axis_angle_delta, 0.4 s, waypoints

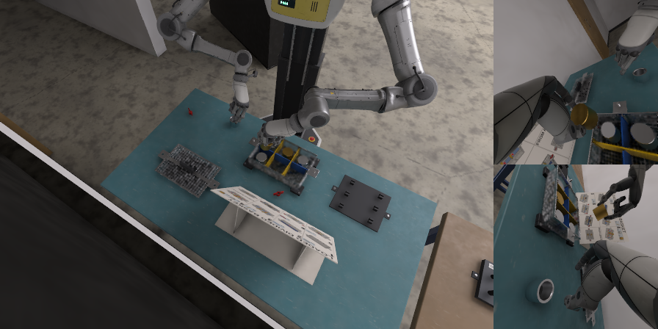R 426 -153 940, 37 -35 -86, 73 68 3, 38, tips 12 13 134, 16 89 136, 7 47 80, -11 43 71. L 563 55 1022, 12 -19 -97, -39 90 -22, 22, tips 14 -23 134, 16 -74 135, 7 -48 68, -11 -47 60. Base. Camera 1093 223 1843, -44 -22 -87, -39 92 -3

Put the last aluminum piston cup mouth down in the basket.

right position: -4.5 0.5 -2.5; rotation: -0.55 -0.18 0.81 6.3; gripper: 3.8; thumb: 0.0 0.0 0.0; index: 0.1 0.0 0.0; middle: 0.0 0.0 0.0; ring: 0.0 0.0 0.0
left position: 0.3 5.6 -6.1; rotation: 0.58 0.45 0.68 16.9; gripper: 0.7; thumb: 0.9 -3.4 -1.1; index: 0.5 3.2 -1.3; middle: 0.0 0.0 0.0; ring: 0.0 0.0 0.0
base: 0.0 0.0 0.0
